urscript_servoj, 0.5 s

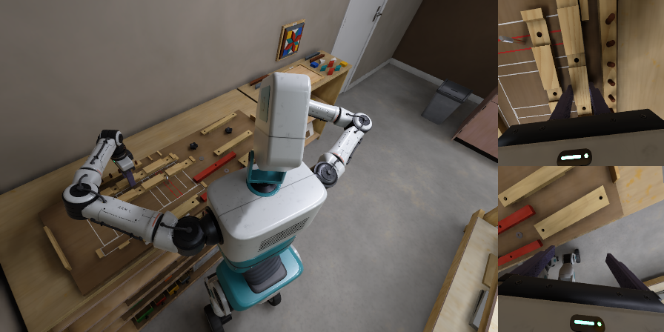R joints 112 70 -95 122 -75 100 -110, 360 -301 157, 0 0 -100, -30 -96 0, 128. L joints 99 49 -108 77 99 -80 132, 543 347 40, 1 -1 -100, 96 27 0, 38. Torso joints 372. Base. Camera -258 309 984, 52 -39 -76, -50 -86 11
servoj([1.9512, 1.2151, -1.6511, 2.1286, -1.3130, 1.7378, -1.9117]) # right
rq_move(0) # right
servoj([1.7312, 0.8526, -1.8885, 1.3379, 1.7261, -1.3965, 2.2971]) # left
rq_move(180) # left
set_torso([0.372])
set_base([0.000, 0.000, 0.0000])

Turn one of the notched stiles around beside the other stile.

servoj([1.9512, 1.2140, -1.6510, 2.1283, -1.3128, 1.7379, -1.9110]) # right
servoj([1.7181, 0.8388, -1.8908, 1.3159, 1.7228, -1.3969, 2.2881]) # left
rq_move(200) # left
set_base([0.000, 0.000, 0.0001])
